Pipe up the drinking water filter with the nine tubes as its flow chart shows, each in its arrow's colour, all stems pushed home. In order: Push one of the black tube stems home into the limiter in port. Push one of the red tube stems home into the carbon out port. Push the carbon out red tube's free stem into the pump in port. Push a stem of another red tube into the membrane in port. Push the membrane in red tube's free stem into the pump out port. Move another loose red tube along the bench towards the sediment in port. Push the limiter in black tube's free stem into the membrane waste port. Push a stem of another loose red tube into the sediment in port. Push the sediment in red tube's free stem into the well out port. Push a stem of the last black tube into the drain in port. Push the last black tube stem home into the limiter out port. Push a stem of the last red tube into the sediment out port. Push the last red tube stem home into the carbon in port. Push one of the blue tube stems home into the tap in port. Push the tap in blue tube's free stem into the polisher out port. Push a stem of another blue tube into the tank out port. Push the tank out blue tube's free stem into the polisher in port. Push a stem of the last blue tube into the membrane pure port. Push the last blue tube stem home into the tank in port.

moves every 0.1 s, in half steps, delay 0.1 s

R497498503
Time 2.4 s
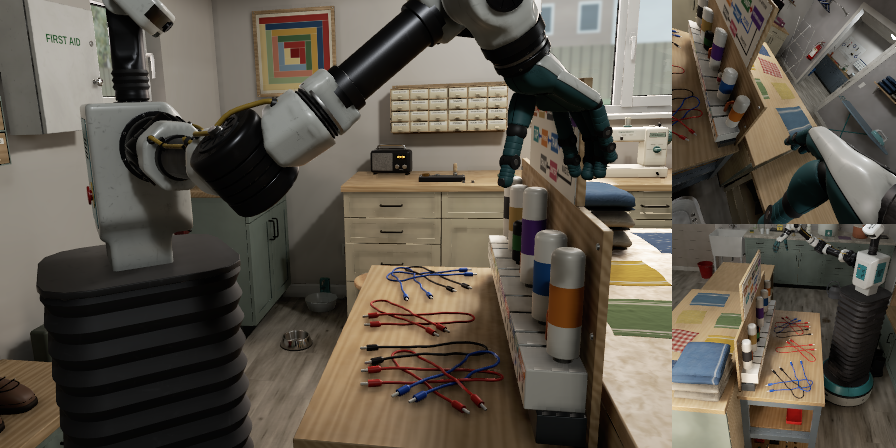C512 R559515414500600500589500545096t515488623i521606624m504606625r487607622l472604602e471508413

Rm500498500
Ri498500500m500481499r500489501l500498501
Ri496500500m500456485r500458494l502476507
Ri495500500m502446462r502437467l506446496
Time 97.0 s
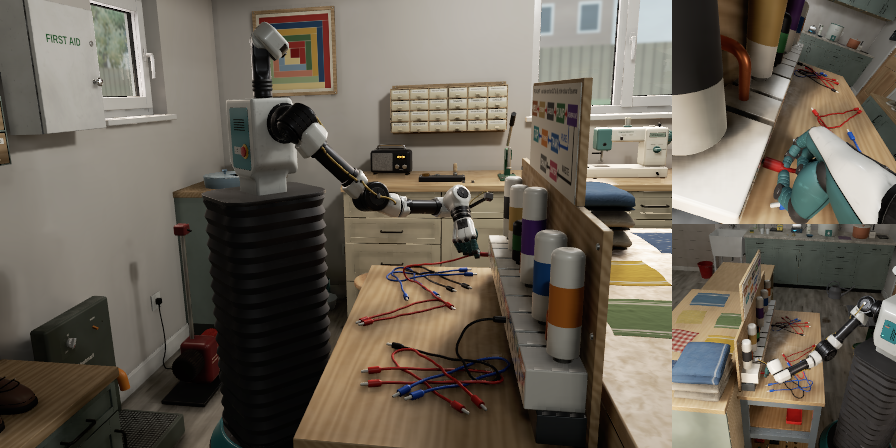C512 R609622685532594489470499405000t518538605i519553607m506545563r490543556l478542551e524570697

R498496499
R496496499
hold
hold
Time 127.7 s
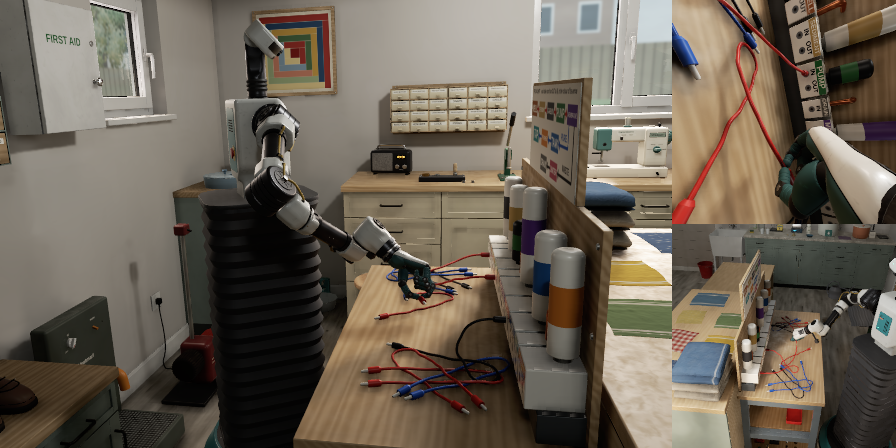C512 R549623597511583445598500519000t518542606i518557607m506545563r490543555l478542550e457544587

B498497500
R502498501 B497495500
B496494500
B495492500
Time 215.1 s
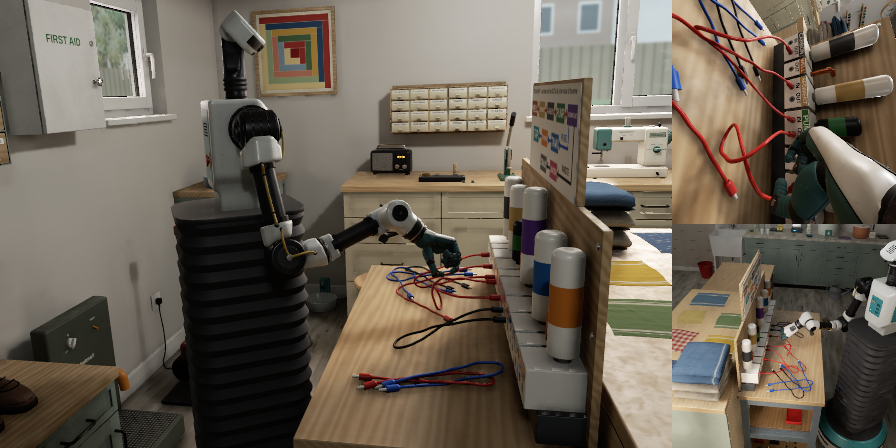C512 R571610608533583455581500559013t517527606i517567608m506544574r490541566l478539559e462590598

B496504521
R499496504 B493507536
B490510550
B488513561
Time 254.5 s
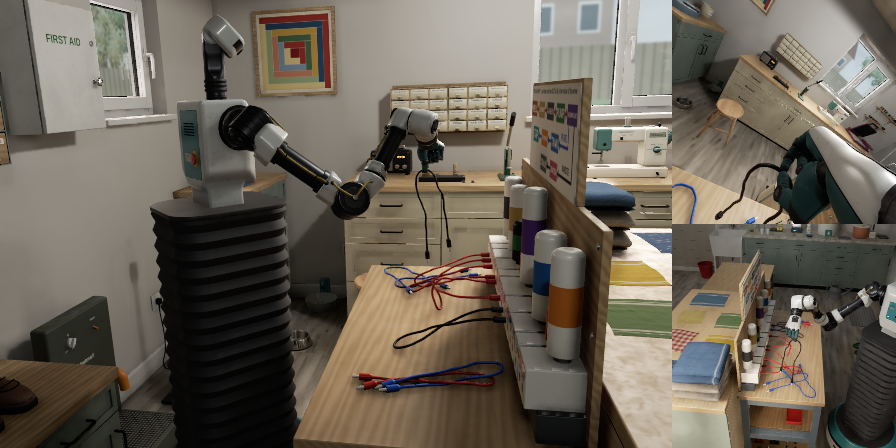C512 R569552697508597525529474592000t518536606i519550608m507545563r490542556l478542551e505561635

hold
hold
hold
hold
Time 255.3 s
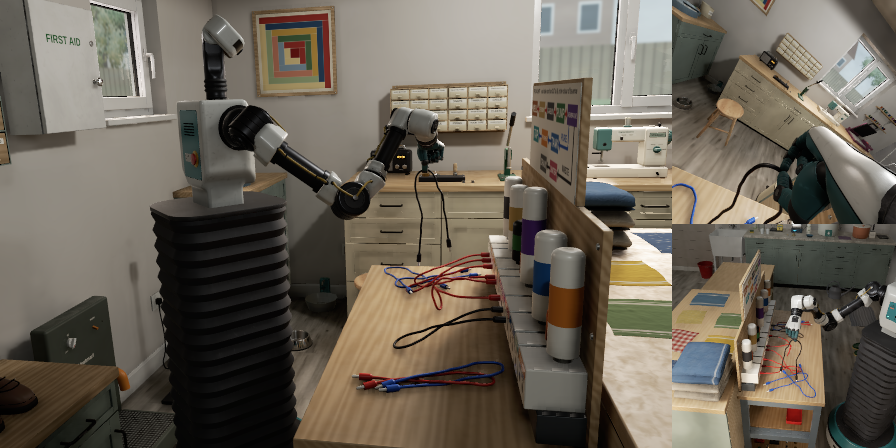C512 R569552697508597525529474592000t518536606i519550608m507545563r490542556l478542551e505561635

hold
hold
hold
hold
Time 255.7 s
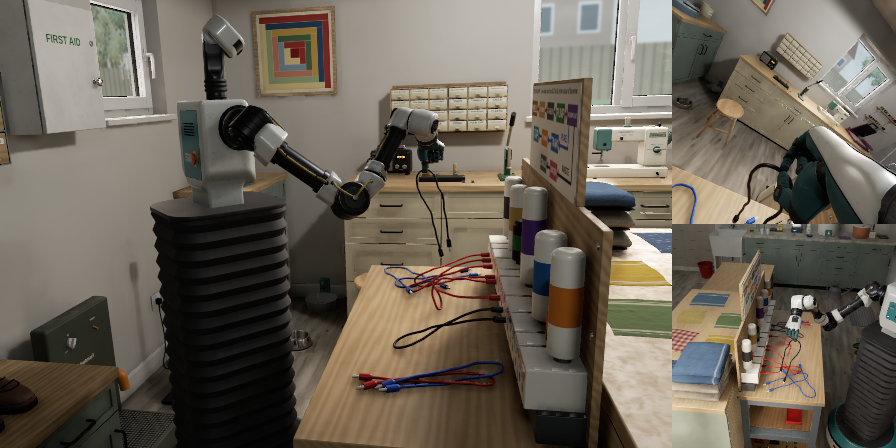C512 R569552697508597525529474592000t518536606i519550608m507545563r490542556l478542551e505561635

hold
hold
hold
hold
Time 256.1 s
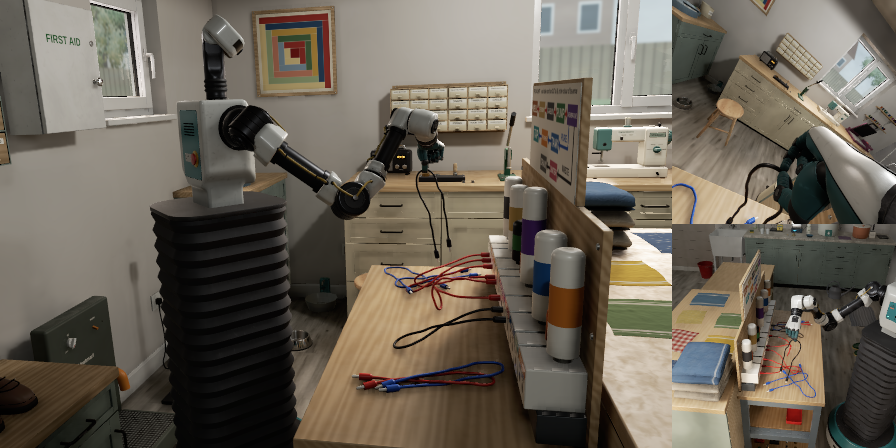C512 R569552697508597525529474592000t518536606i519550608m507545563r490542556l478542551e505561635

hold
hold
hold
hold
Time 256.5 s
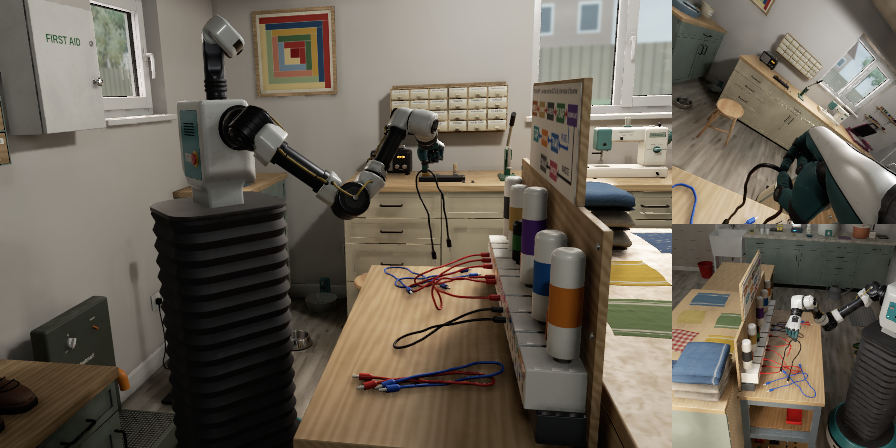C512 R569552697508597525529474592000t518536606i519550608m507545563r490542556l478542551e505561635

hold
hold
hold
hold
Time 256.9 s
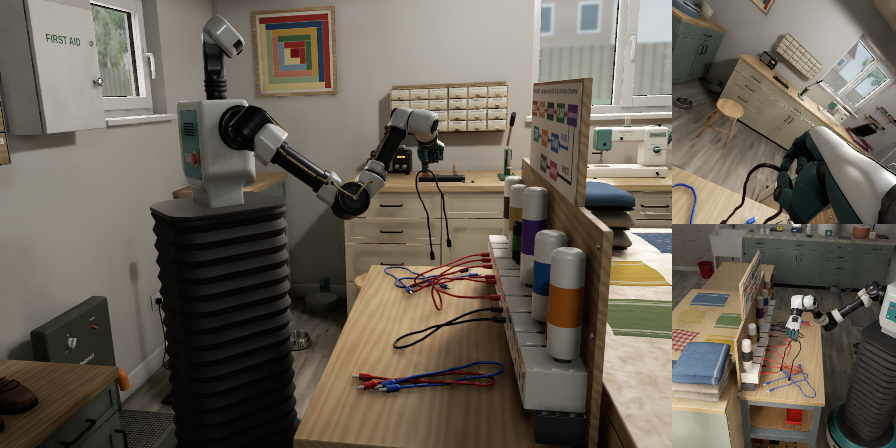C512 R569552697508597525529474592000t518536606i519550608m507545563r490542556l478542551e505561635

hold
hold
hold
hold
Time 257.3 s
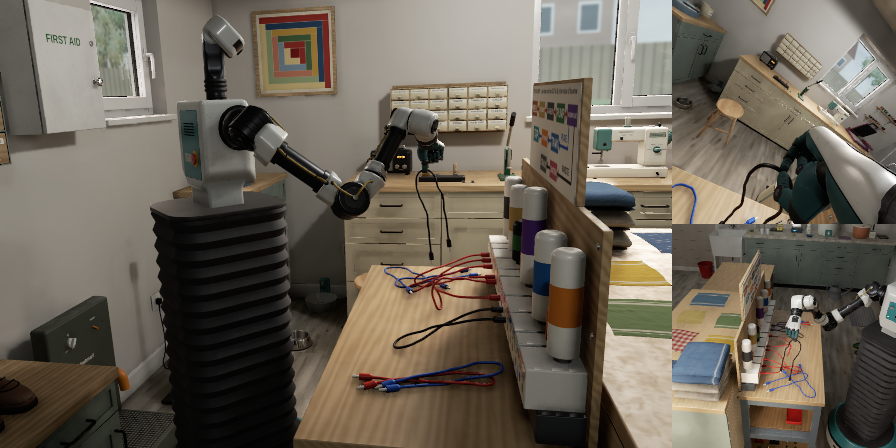C512 R569552697508597525529474592000t518536606i519550608m507545563r490542556l478542551e505561635

R482496500497500503500
R463494500496498505500
R439492495494496510500
R421490491493494515500
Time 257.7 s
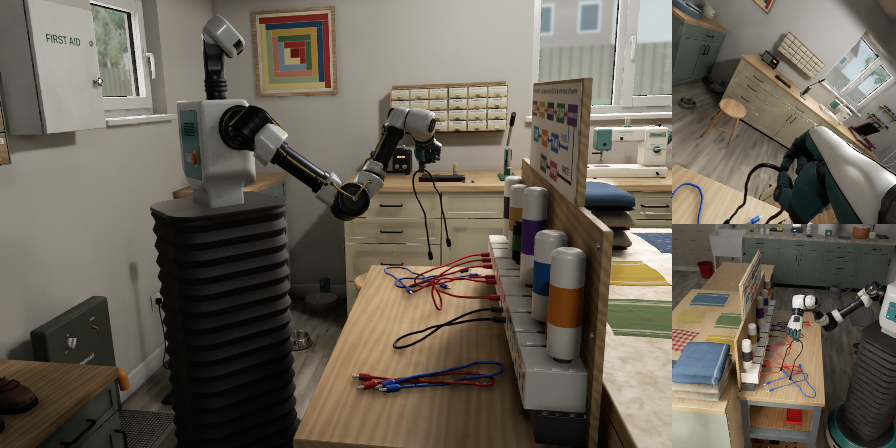C512 R565552697506597523528476593000t518536606i519550608m507545563r490542556l478542551e505562634

R409488477490492521500
R402490467491488526500
R405490451491484532500
R410492439492482538500
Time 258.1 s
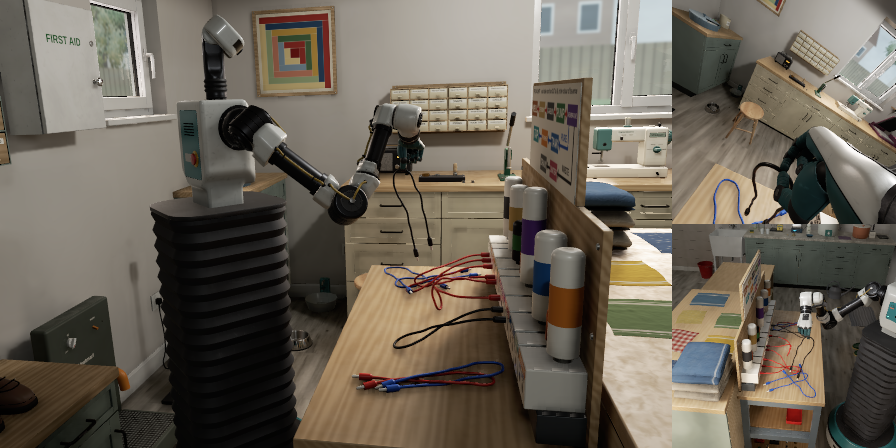C512 R546550691488598517524486596000t518536606i519550608m507545563r490543556l478542551e503562622

R422492431493482539500
R432492429493482539500
R446494431493482536500
R457494437496484533500
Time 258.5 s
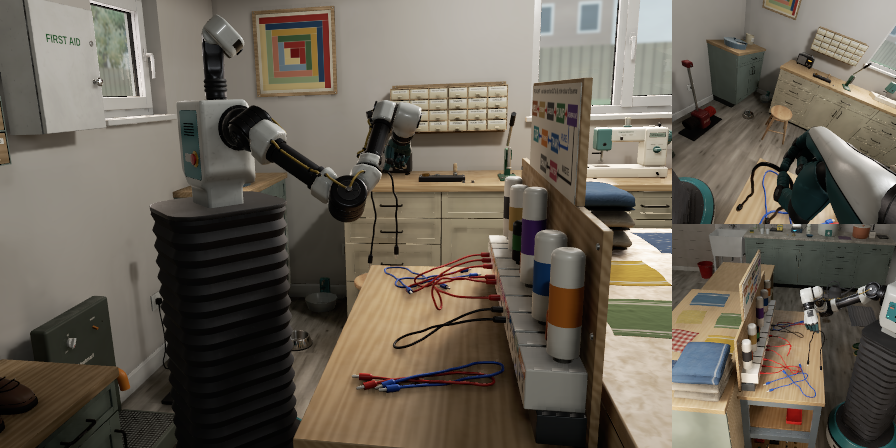C512 R533550679467594510516495599000t518536606i519550608m507545563r490543556l478542551e503554605

R469496447498488527500
R477496459497492521500
R488496477
hold
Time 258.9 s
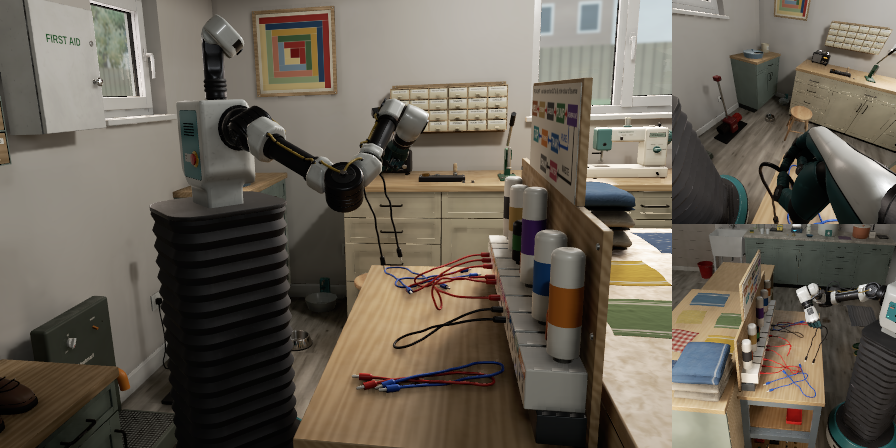C512 R527549669451587505509499600000t518536606i519550608m507545563r490543556l478542551e501545591

R499496502499498502500
hold
hold
hold
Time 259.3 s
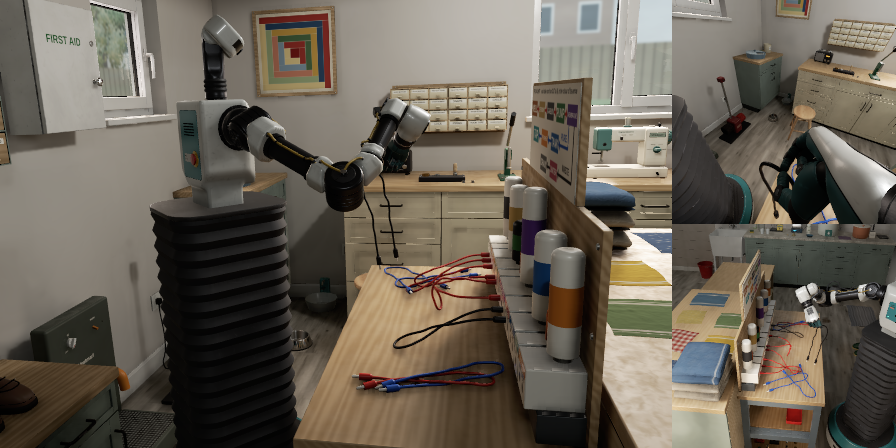C512 R527549668450586504508500600000t518536606i519550608m507545563r490543556l478542551e501544591

R497498500
hold
B499499500
B496496501
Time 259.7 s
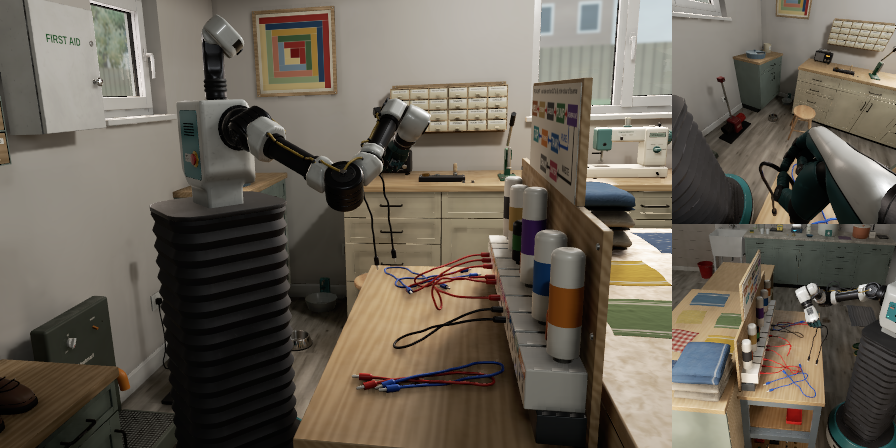C512 R527549668450586504508500600000t518536606i519550608m507545563r490543556l478542551e501544591

B492493501
B488489502
B485486502
B482483503
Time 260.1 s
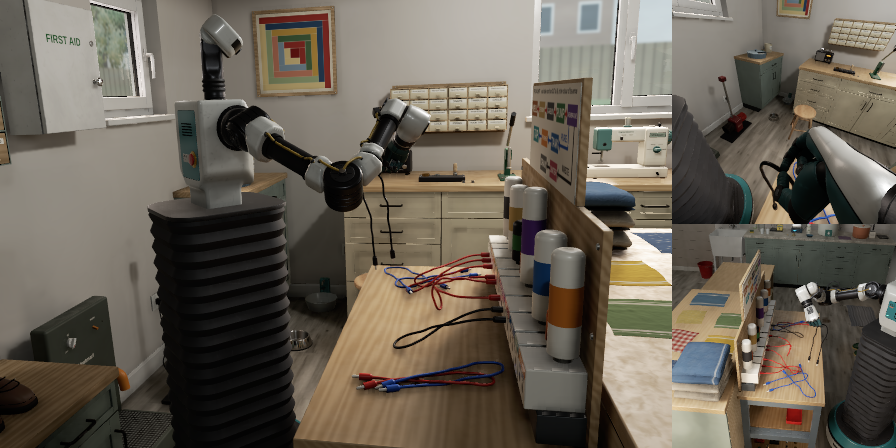C512 R526549664450586504508500600000t518536606i519550608m507545563r490543556l478542551e500544587

R497496500 B480481503
B477478504
B474476504
B472474505
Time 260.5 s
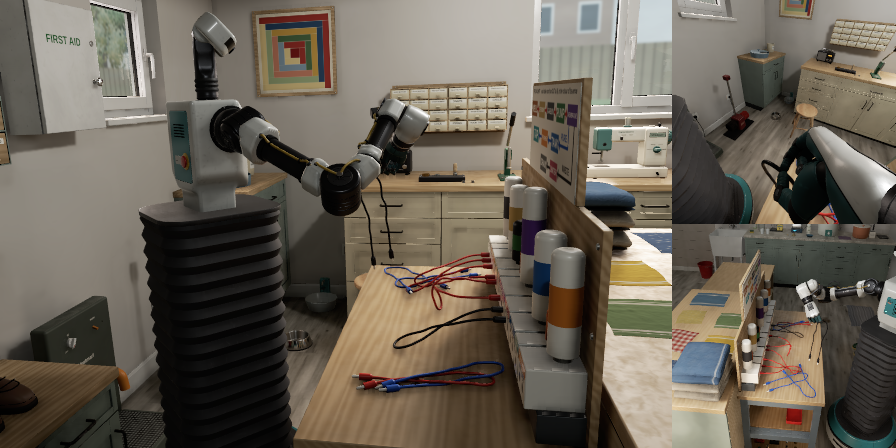C512 R523549653450586503507500600000t518536606i519550608m507545563r490543556l478542551e499544577

B470472505
B468469505
B467468505
B466468506
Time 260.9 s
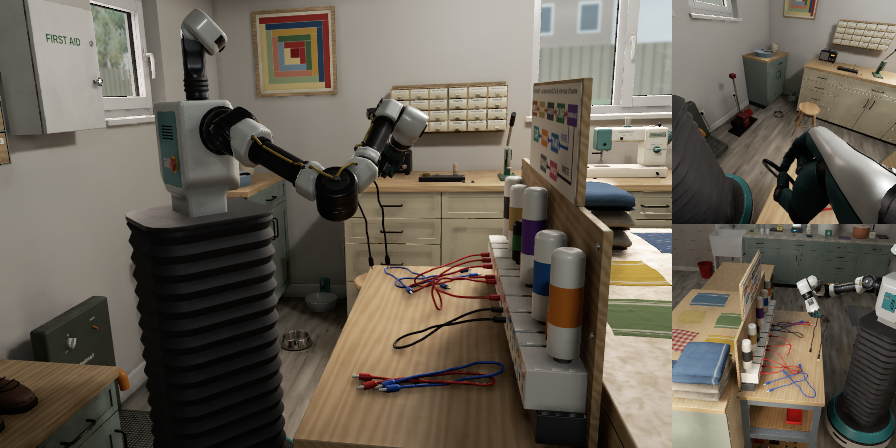C512 R520549638450586503506500600000t518536606i519550608m507545563r490543556l478542551e497544562

B465468506
B465467506
B465467505
B465467505
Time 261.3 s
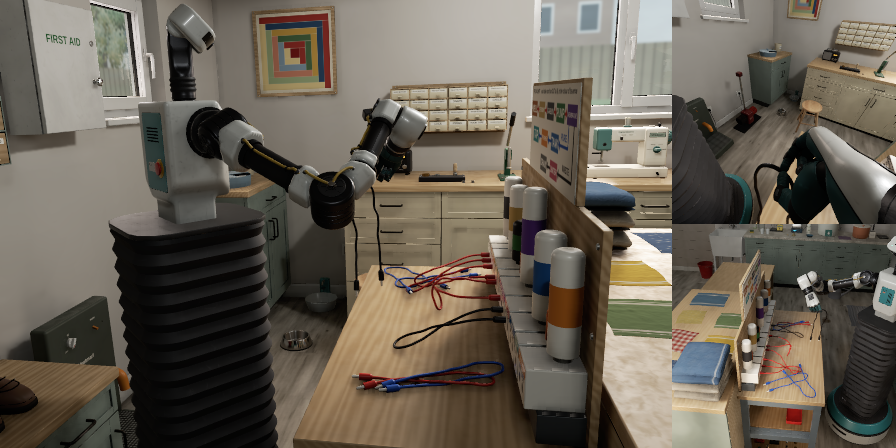C512 R516549620450586502504500600000t518536606i519550608m507545563r490543556l478542551e494544544

B466468505
B467469506
B468470506
B470472505
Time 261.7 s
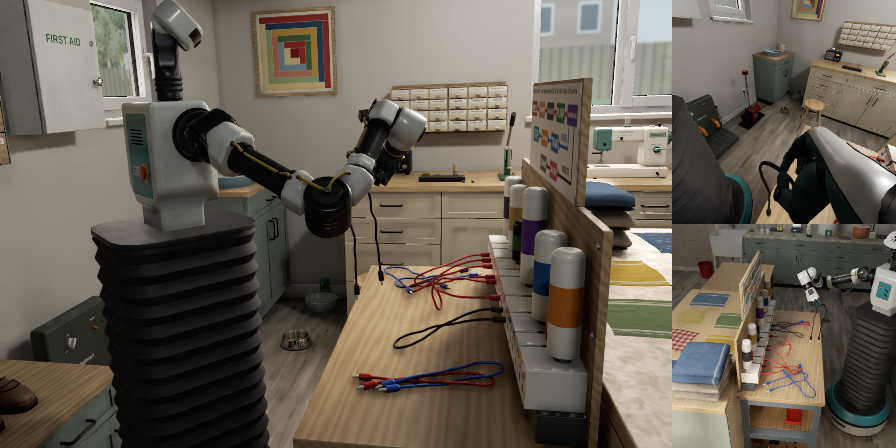C512 R513549603450586501502500600000t518536606i519550608m507545563r490543556l478542551e492544527

B472474504
B475476504
B477478504
B480481503
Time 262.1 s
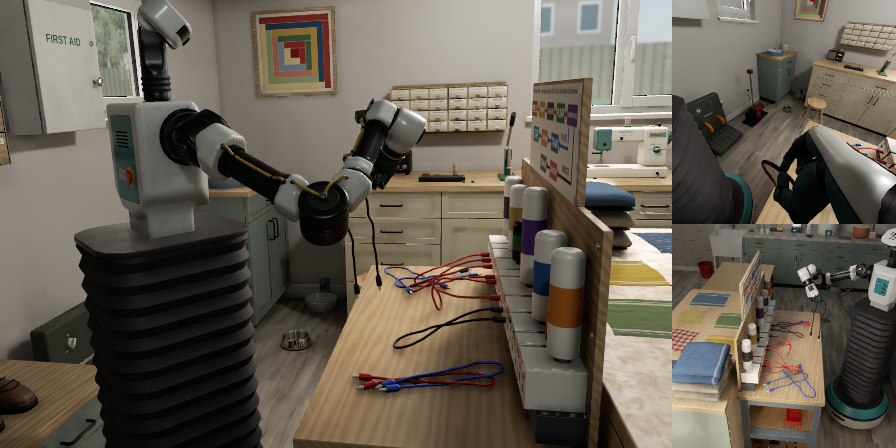C512 R510549589450586500501500600000t518536606i519550608m507545563r490543556l478542551e490544512

B482484503
B485486502
B488489502
B492492501
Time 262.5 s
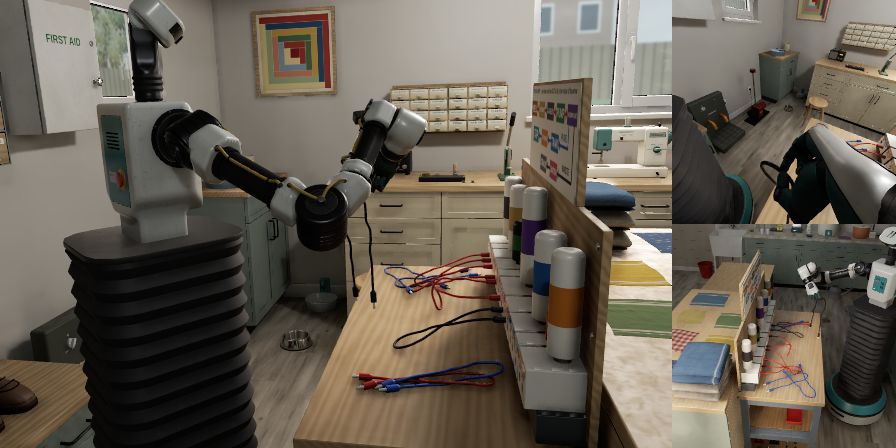C512 R508549581450586500500500600000t518536606i519550608m507545563r490543556l478542551e489544503

hold
hold
hold
hold
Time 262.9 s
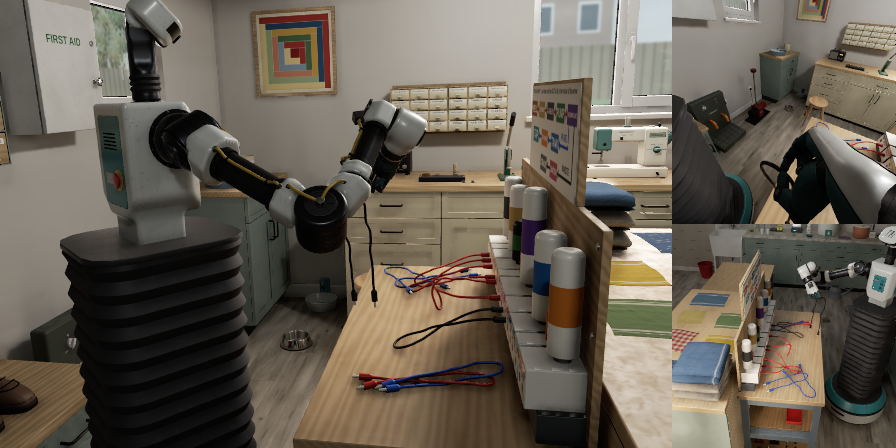C512 R508549579450586500500500600000t518536606i519550608m507545563r490543556l478542551e489544500

hold
hold
hold
hold
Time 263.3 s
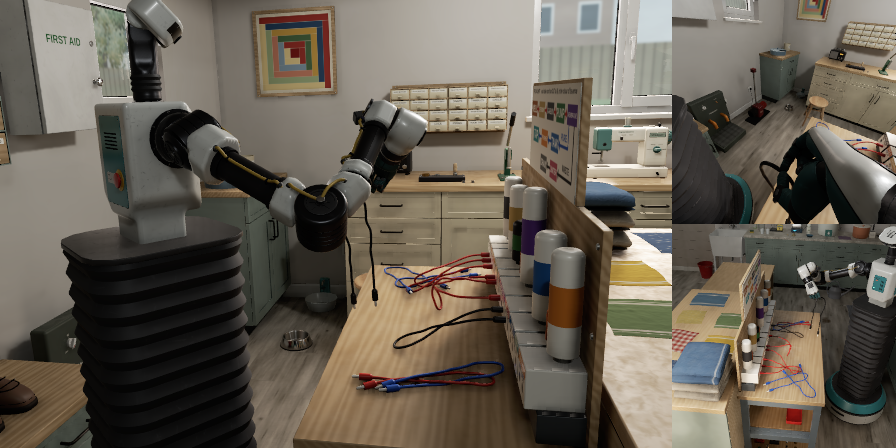C512 R508549579450586500500500600000t518536606i519550608m507545563r490543556l478542551e489544500

hold
hold
R499500504
R498512512501500493500
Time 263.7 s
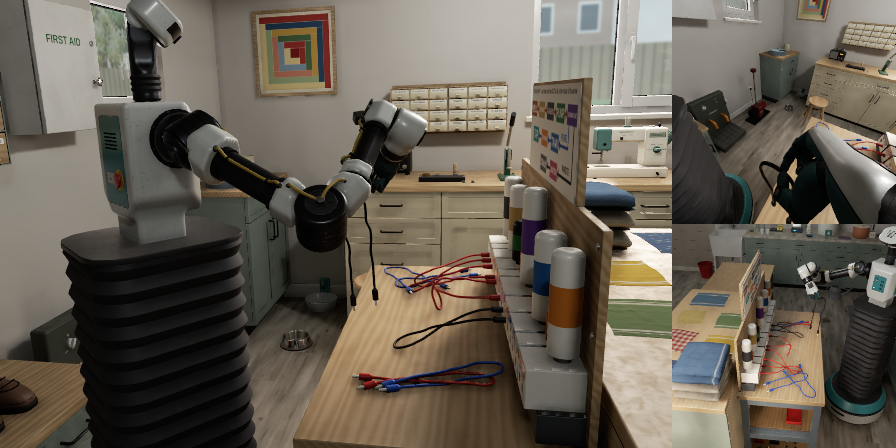C512 R508549579450586500500500600000t518536606i519550608m507545563r490543556l478542551e489544500

R500528521500502484500
R502550541502504476500
R506566558505506470500
R509576576506508471500
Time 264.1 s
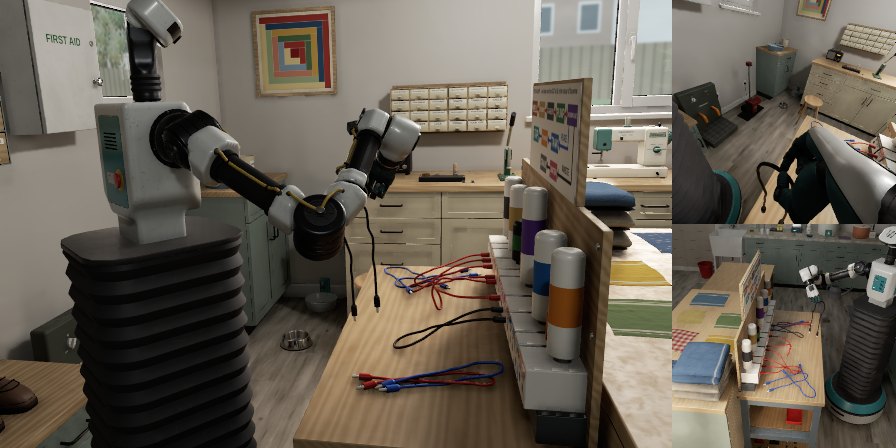C512 R510558586461592502502498600000t518536606i519550608m507545563r490543556l478542551e487553505

R514576585509512474500
R519572595513516482500
R523568596516518487500
R525564597518518491500
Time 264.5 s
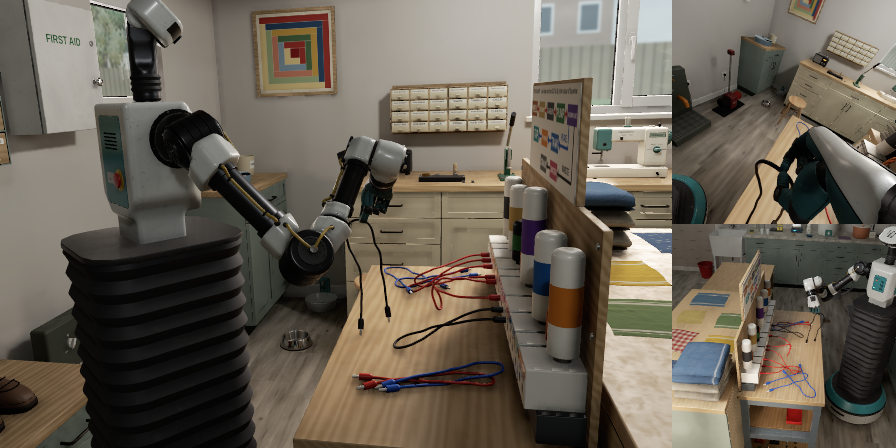C512 R513571601473596511510491599000t518536606i519550608m507545563r490543556l478542551e480569521

R526564599516518493500
R525564600515518495500
R525564600514516496500
R526566599512512495500
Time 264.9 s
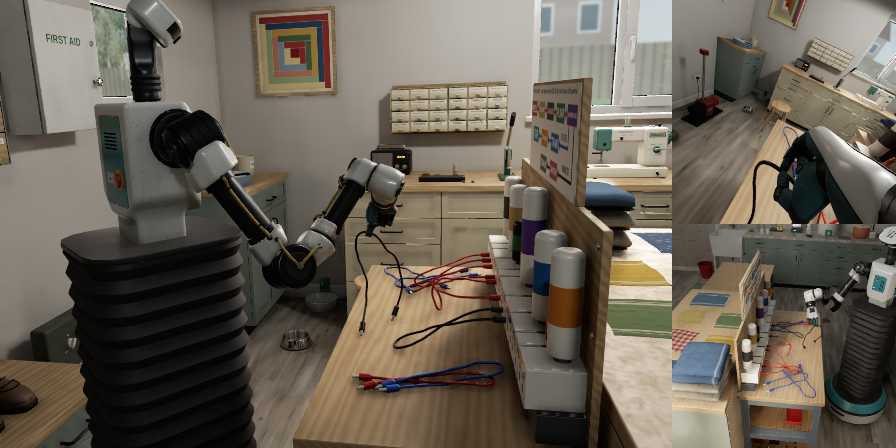C512 R519585622478594525521480596000t518536606i519550608m507545563r490543556l478542551e467581547

R528570597510510495500
R526574596
R524576592503506497500
R523582588501504493500
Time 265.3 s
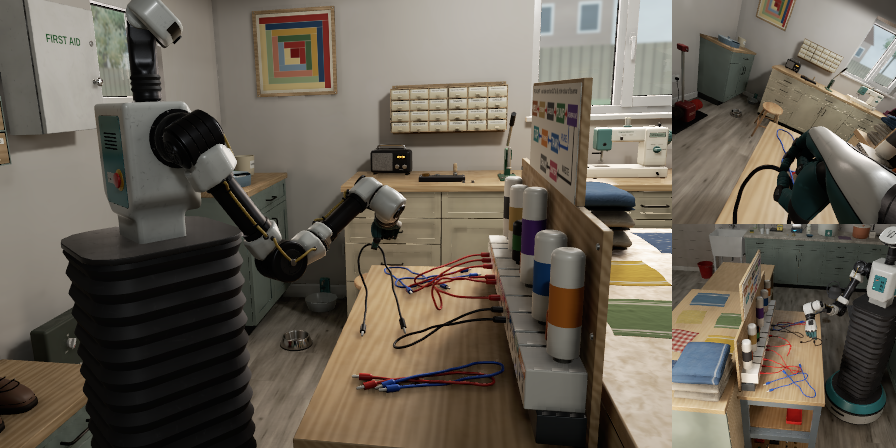C512 R524597638481593530525475594000t518536606i519551608m507545563r490543556l478542551e463580560

R521590581501504490500
R518596571497504485500
R516600561496506480500
R514602551495506478500
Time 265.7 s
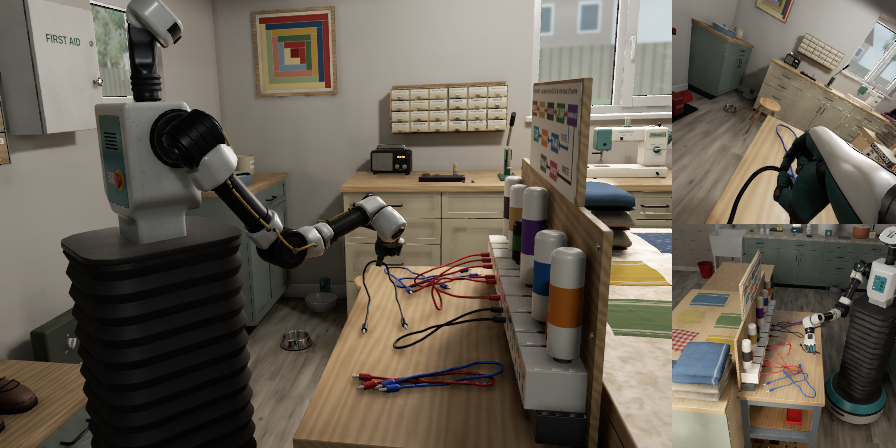C512 R528615653487595529525475593000t518536606i519551608m507545563r490543556l478542551e463576572

R511602543494508476500
R510586532495506478500
R507570522496506480500
R505548512496504486500
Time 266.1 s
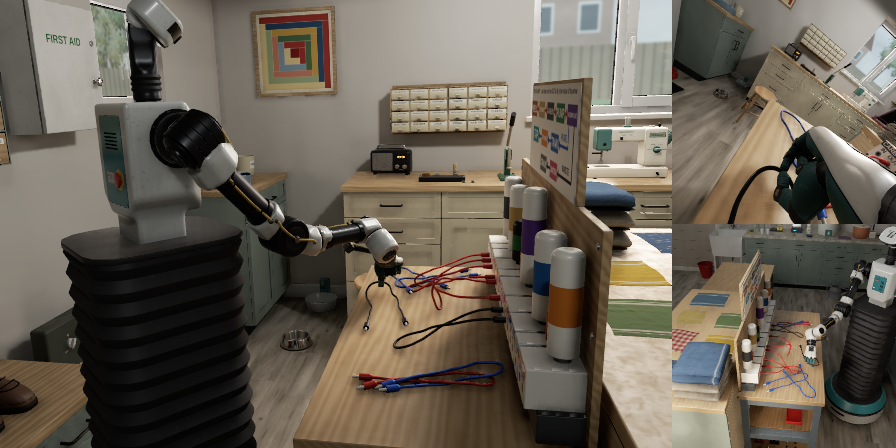C512 R530633661501597526525475593000t518536606i519551608m507545563r490543556l478542551e463571580

R501532508498504490500
R500512503
R499504502
Rt504527479
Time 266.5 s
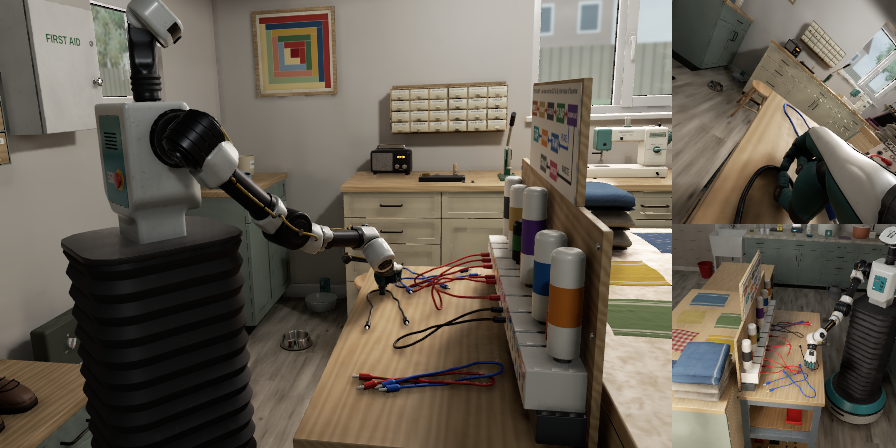C512 R531639663507597525526474593000t518537606i519551608m507545563r490543556l478542551e465567584

hold
hold
Rt503524484i505478481m500500501
R497500497t501508500i501496497m500499505r500499502l501498502
Rt497485508i497522507m500498508r500498505l501498506
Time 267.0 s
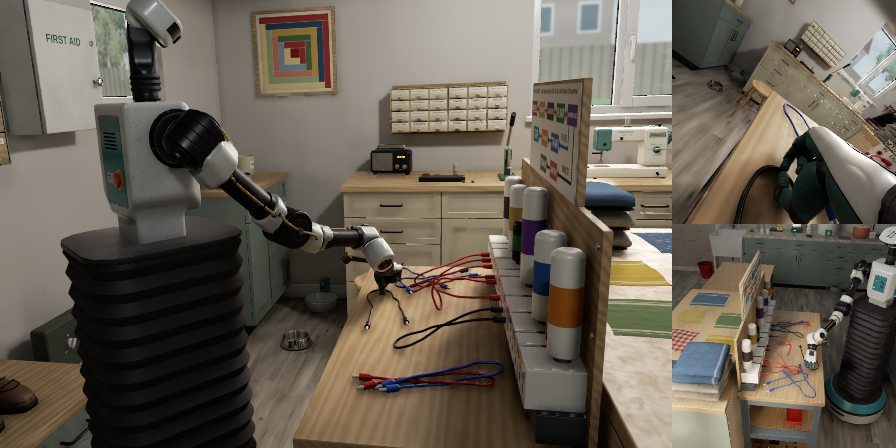C512 R531639663507597525526474593000t518536606i519551608m507545564r490542556l478541551e466567584

Rt498475507i496532507m500500506r500498509l500499505
Rt496470506i495533505m499500506l500499503
Rt497471504i498515501l500500502
Rt497474502i500503500m500500503r500500502
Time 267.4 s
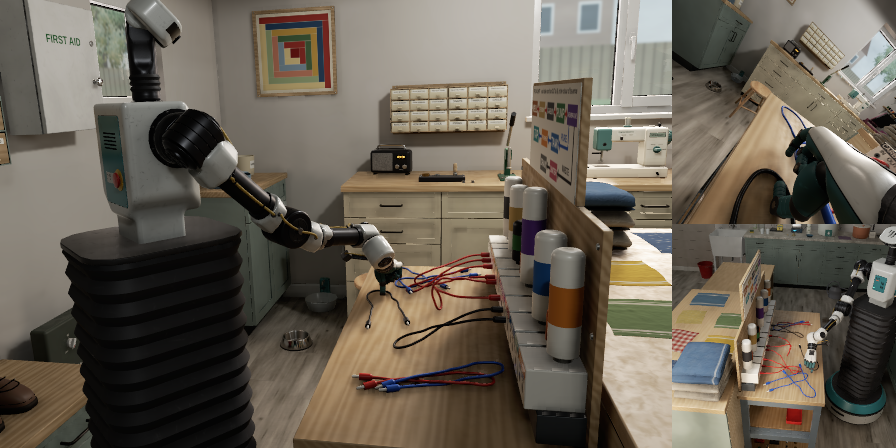C512 R532637664508596525526473593026t515523611i515584615m506544572r490540565l478539557e465567584

Rt497477501i500498500l501500502
Rt498479501
Rt498481501
R492522485t500482501l500500501
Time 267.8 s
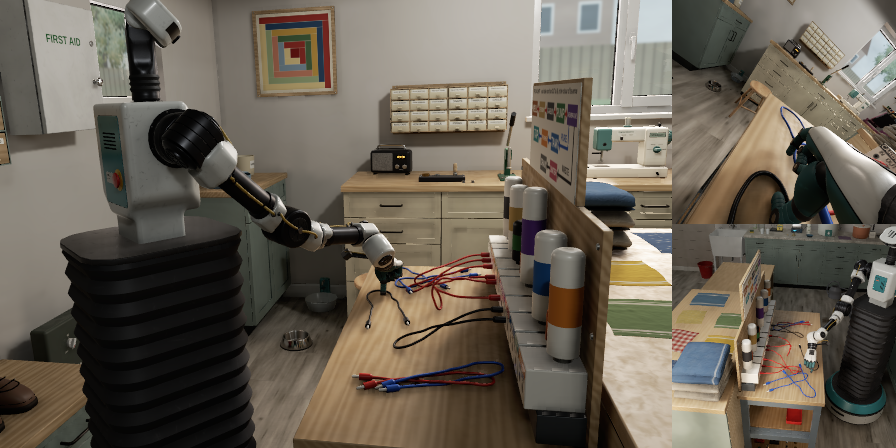C512 R532636664508597525526474593036t513512611i515583615m506544574r490540566l479539559e466566585

R490524481
R490524478
R490524475t501485501
R488524477
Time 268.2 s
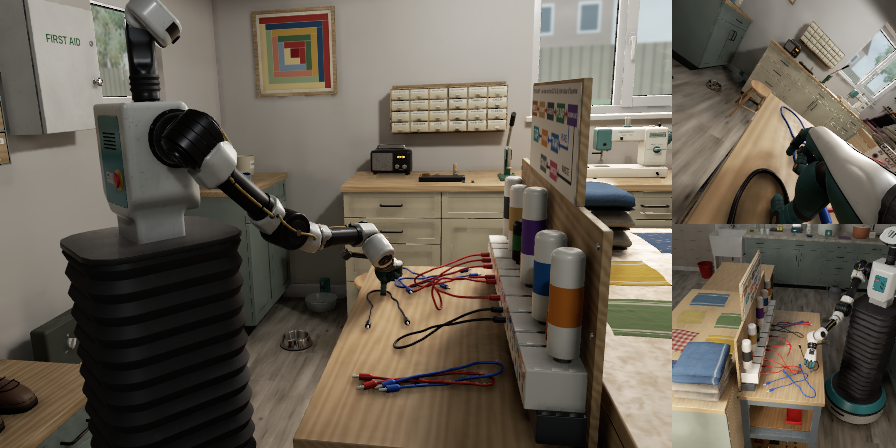C512 R532636663508597525526474593038t513510611i515583615m506544574r490540566l478539559e465568584

R488524477t501487501
R488524477t502488501
R488524477t502490501
R487522478t503491501
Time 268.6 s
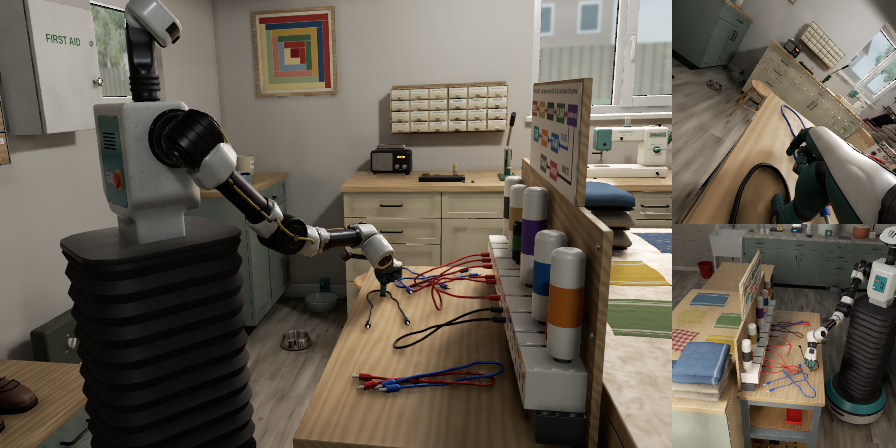C512 R531636661508597525526474593037t513511611i515583615m506544574r490540566l478539559e463570582

R488522480
R489512482500500506500t504489501
R490496487502498510500t504488501
R492476491506496518500
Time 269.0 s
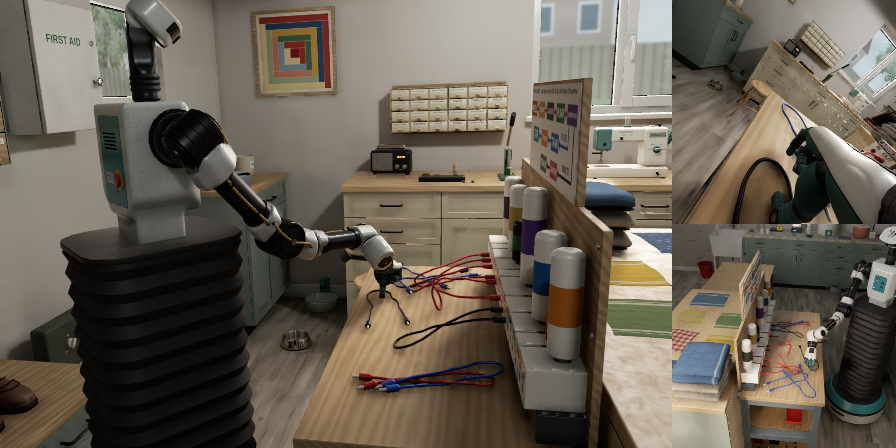C512 R531636659507597524526475593037t514512610i515583615m506544574r490540566l478539559e462572580

R495458493508492528500t503491501
R498448499511492530500t500498501
R500452500509492529500t498506502
R497468500507494522500t498508502
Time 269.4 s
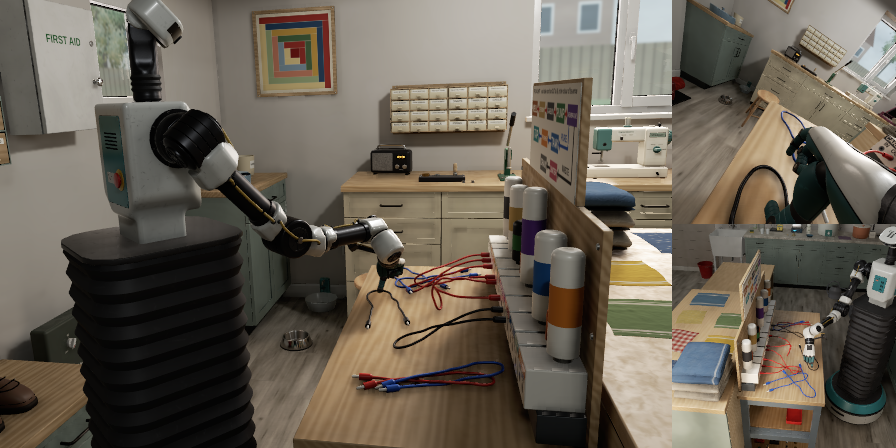C512 R530630658489595529526474593046t517502612i515583615m506544574r490540566l478539559e466571578

hold
R496492499
hold
hold
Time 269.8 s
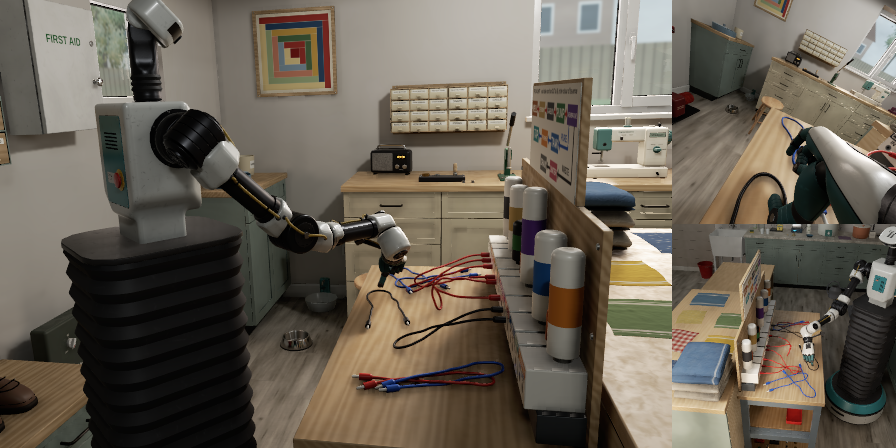C512 R529627658482593531526474593039t515510614i515583615m506544574r490540566l478539559e470568578

B500500501
B502501508
B505503523
B508506540
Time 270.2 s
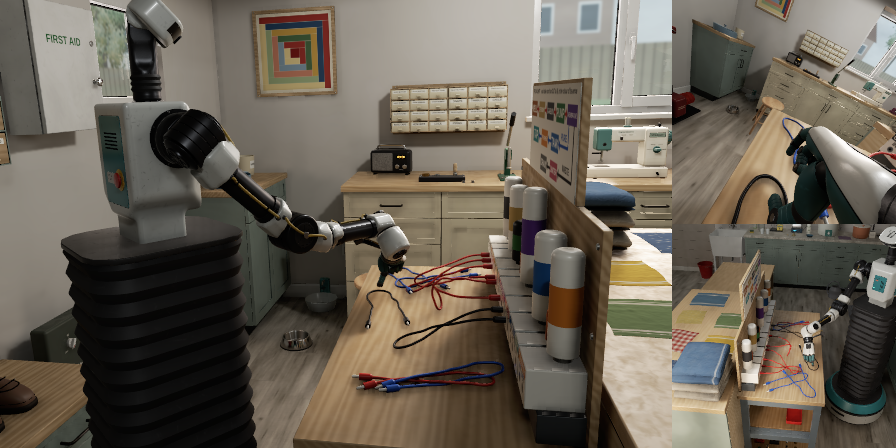C512 R527627662481593531523474594039t515510614i515583615m506544574r490540566l478539559e470568581

B511508554
B513509564
B514510572
B515511574
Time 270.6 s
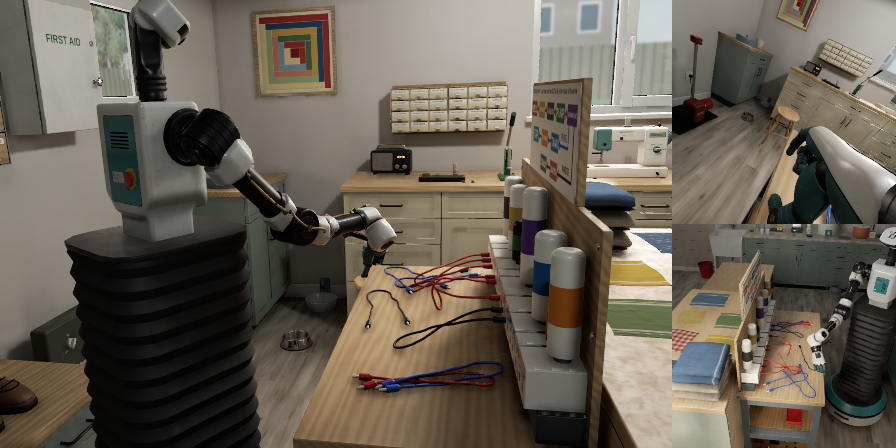C512 R514627686477593527509474596039t515510614i515583615m506544574r490540566l478539559e469568594

B514511571
B513510566
B511508555
B508506540
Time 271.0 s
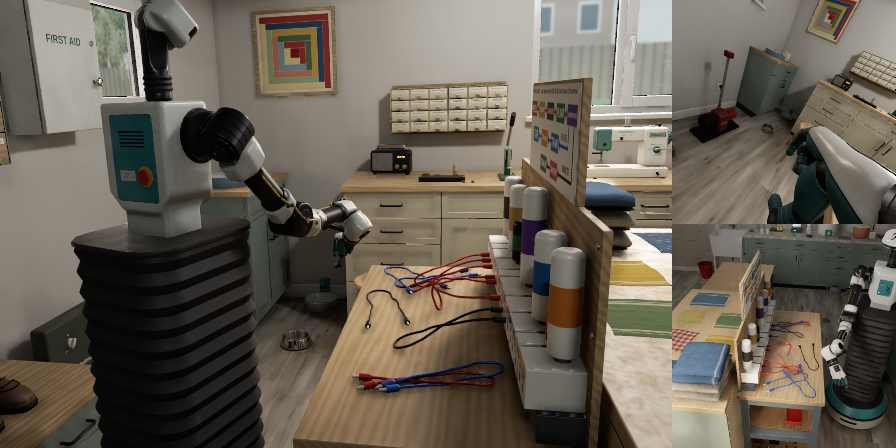C512 R491627715472593522490474596039t515510614i515583615m506544574r490540566l478539559e465569616

B505503525
hold
hold
hold
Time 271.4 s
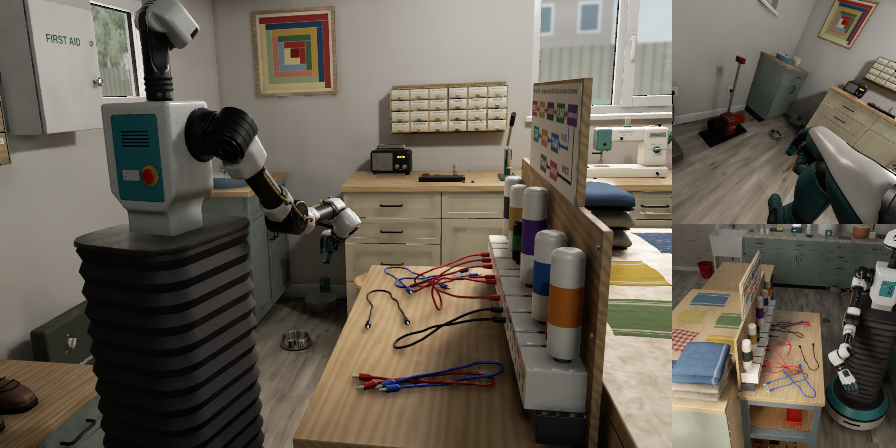C512 R483627722471593520484474595039t515510614i515583615m506544574r490540566l478539559e462569624

hold
hold
R510496479491504498500
R526494454483510499500
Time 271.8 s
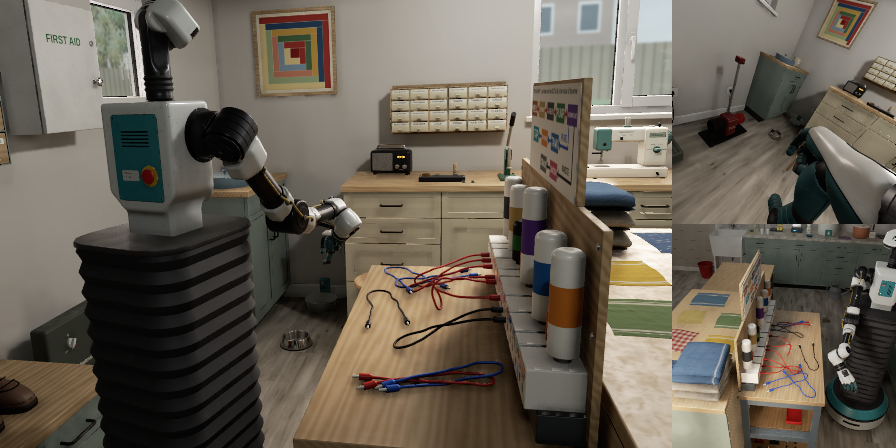C512 R483627722471593520484474595039t515510614i515583615m506544574r490540566l478539559e462568624

R545494420470518498500
R554492399463524497500
R562494384457528495500
R566494380456532494500
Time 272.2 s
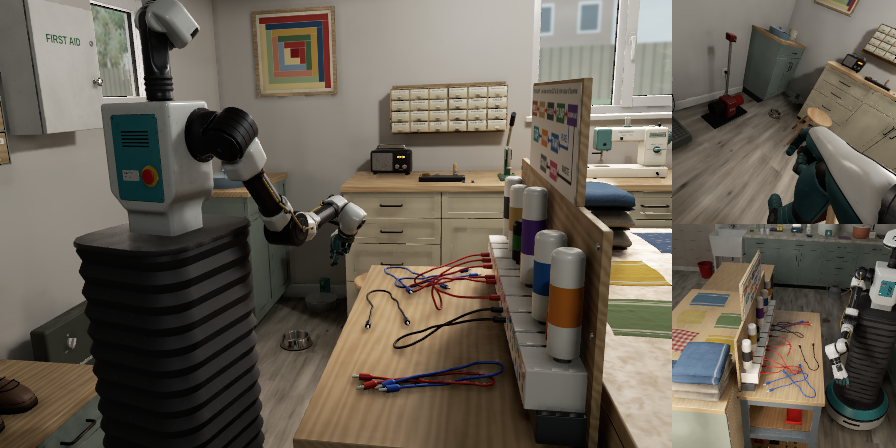C512 R492626706474596505496494600039t515510614i515583615m506544574r490540566l478539559e462575616

R565496377457536492500
R564496376459540489500
R562496374460542485500
R562494374460542485500
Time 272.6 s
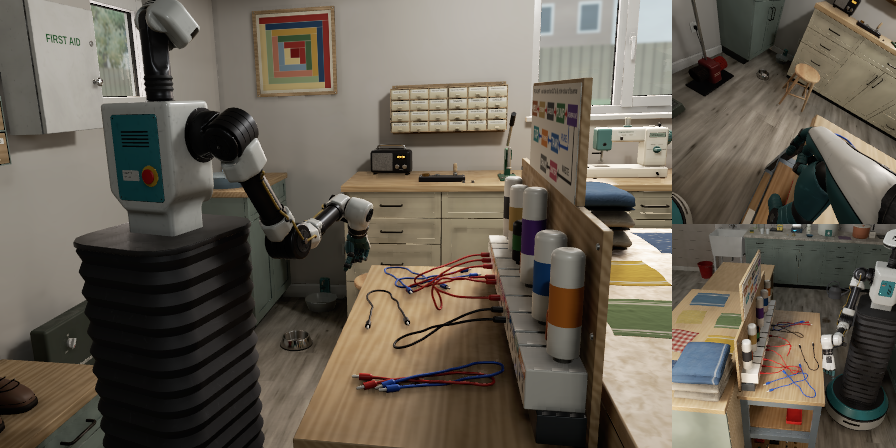C512 R505626682478596485521520596039t515510614i515583615m506544574r490540566l478539559e464581604

R562494372462544483500
R561496373466544481500
R558496373467546477500
R556496372470548474500
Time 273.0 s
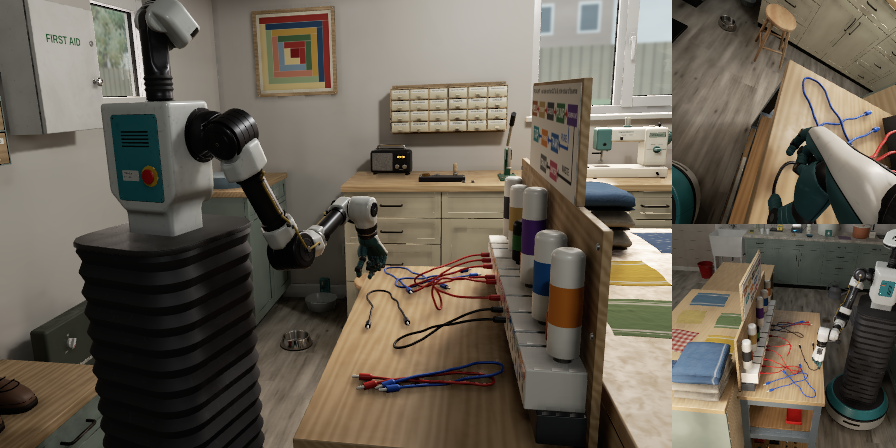C512 R517626658482593469550536579039t515510614i515583615m506544574r490540566l478539559e467585592

R555496371471550470500
R554496372473552467500
R551496378476552464500
R546496384478550461500
